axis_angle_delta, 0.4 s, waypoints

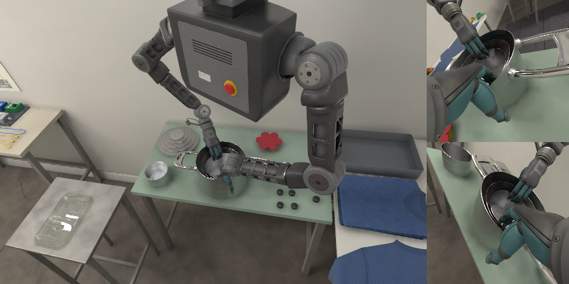R -45 46 119, -7 -14 -99, 46 87 -16, 78, tips 15 0 124, 21 93 125, 4 93 126, -12 93 121. L 55 251 110, 2 8 -100, 37 92 8, 78, tips 15 0 125, 21 -92 125, 4 -93 124, -13 -94 121. Base. Camera -562 -513 1171, 45 54 -71, 68 -72 -11

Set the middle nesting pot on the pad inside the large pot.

right position: 0.1 0.5 -0.1; rotation: -0.69 0.71 -0.17 0.5; gripper: 7.5; thumb: 0.0 0.0 0.0; index: 0.0 -0.7 0.1; middle: 0.1 0.1 0.0; ring: 0.0 -0.4 0.1
left position: -0.2 -0.6 -0.2; rotation: 0.78 -0.32 0.55 0.8; gripper: 7.6; thumb: 0.0 0.0 0.0; index: 0.0 0.4 0.1; middle: 0.0 0.0 0.1; ring: 0.0 0.9 0.0
